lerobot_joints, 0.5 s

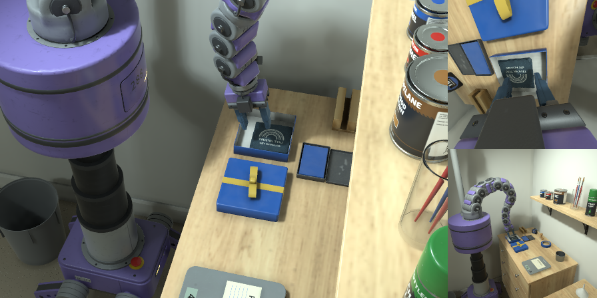R joints -28 23 22 32 15 -13 59, 416 122 79, 26 1 -97, -96 -5 -26, 50. Torso joints 370. Camera 604 -936 1212, -16 63 -76, 97 25 0
{"j1.pos": -28.0, "j2.pos": 23.3, "j3.pos": 22.1, "j4.pos": 32.1, "j5.pos": 14.5, "j6.pos": -13.0, "j7.pos": 58.6, "grip.pos": 53, "t1.pos": 369.6}

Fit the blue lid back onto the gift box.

{"j1.pos": -4.7, "j2.pos": 22.3, "j3.pos": 8.0, "j4.pos": 30.3, "j5.pos": 21.2, "j6.pos": -4.8, "j7.pos": 51.5, "grip.pos": 50, "t1.pos": 369.3}
